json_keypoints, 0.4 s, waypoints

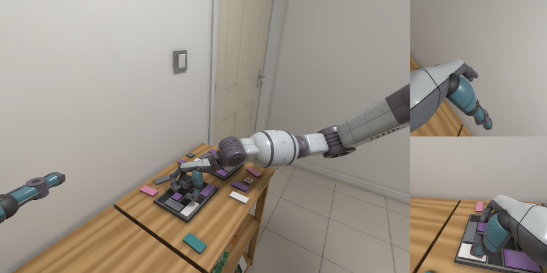R 713 -165 48, 21 53 -82, 93 -37 0, 26, tips 24 26 133, 25 91 136, 9 54 91. L 814 227 384, 36 -93 -9, -93 -37 8, 119, tips 21 13 152, 30 -130 154, 6 -130 154. Camera 455 361 596, 27 -85 -46, -95 -31 2
{"right": {"points": [687.9, -228.1, 146.5, 691.5, -156.0, 47.8, 734.0, -173.0, 47.6], "thumb": [24.1, 26.2, 133.5], "index": [24.6, 90.6, 135.5], "middle": [8.7, 54.2, 91.0]}, "left": {"points": [770.3, 338.6, 395.4, 749.2, 201.7, 389.5, 878.0, 252.8, 378.7], "thumb": [21.4, 13.5, 151.9], "index": [29.9, -129.6, 153.6], "middle": [5.8, -130.1, 154.5]}}

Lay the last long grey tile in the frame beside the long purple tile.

{"right": {"points": [798.7, -309.1, 132.8, 823.8, -238.8, 36.1, 860.2, -266.6, 36.1], "thumb": [24.2, 26.3, 133.5], "index": [24.3, 90.1, 135.6], "middle": [8.7, 54.6, 92.4]}, "left": {"points": [770.9, 338.6, 394.9, 749.7, 201.7, 389.0, 878.5, 252.8, 378.2]}}
